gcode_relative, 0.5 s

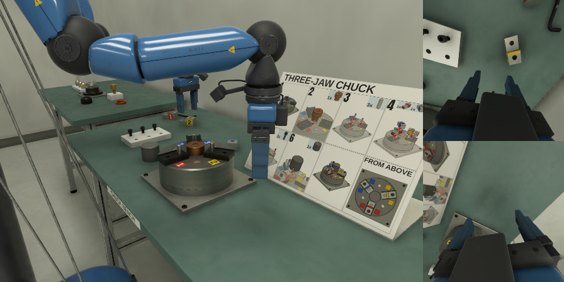R 524 -334 143, 0 0 -100, -47 -88 0, 94. L 517 322 92, 0 -1 -100, 89 46 -1, 56. Base. Camera 276 -839 398, 26 90 -35, 96 -29 -3

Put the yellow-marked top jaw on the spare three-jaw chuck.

T2 G91 G1 X9.7 Y59.4 Z-8.3 A0.2 B0.1 C22.1 S56.3
